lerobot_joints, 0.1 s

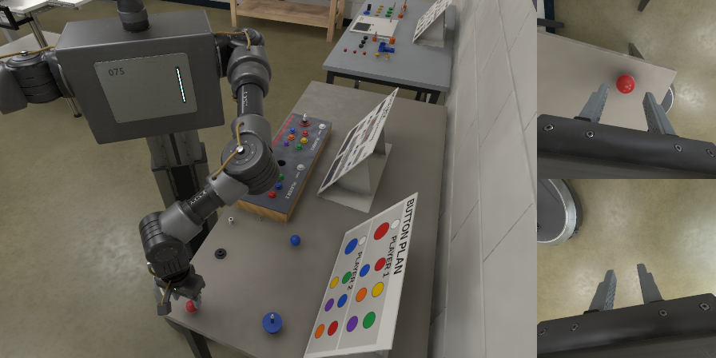R joints 94 61 -121 97 -62 -2 59, 460 -481 117, 0 0 -100, 92 -39 0, 32. L joints 81 -6 -112 72 -67 -2 134, 498 -11 67, -1 0 -100, -58 -82 0, 52. Torso joints 881. Base. Camera 939 107 907, -69 17 -70, 25 97 -1
{"right_j1.pos": 93.6, "right_j2.pos": 60.9, "right_j3.pos": -121.1, "right_j4.pos": 97.4, "right_j5.pos": -62.0, "right_j6.pos": -1.9, "right_j7.pos": 58.5, "right_grip.pos": 29, "left_j1.pos": 80.7, "left_j2.pos": -5.7, "left_j3.pos": -112.2, "left_j4.pos": 72.3, "left_j5.pos": -67.3, "left_j6.pos": -2.1, "left_j7.pos": 134.0, "left_grip.pos": 47, "t1.pos": 881.2, "forward.pos": 0.0, "left.pos": 0.0, "turn_left.pos": 0.0}

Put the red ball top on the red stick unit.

{"right_j1.pos": 93.6, "right_j2.pos": 60.9, "right_j3.pos": -121.2, "right_j4.pos": 97.4, "right_j5.pos": -62.0, "right_j6.pos": -1.9, "right_j7.pos": 58.5, "right_grip.pos": 29, "left_j1.pos": 80.1, "left_j2.pos": -5.8, "left_j3.pos": -112.4, "left_j4.pos": 72.4, "left_j5.pos": -66.9, "left_j6.pos": -3.5, "left_j7.pos": 134.8, "left_grip.pos": 47, "t1.pos": 881.3, "forward.pos": 0.0, "left.pos": 0.0, "turn_left.pos": 0.0}
